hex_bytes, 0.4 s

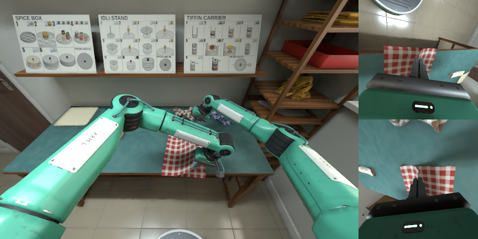R 80 581 597, -49 87 2, 87 49 -2, 2. L 71 585 305, -48 87 2, -87 -49 2, 2. Base. Head 0 42. Camera 1467, 0 67 74, 100 0 0

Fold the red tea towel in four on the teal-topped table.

7F89D989C8D781280AFFF80963C89C8327F3804FFF800800800800800
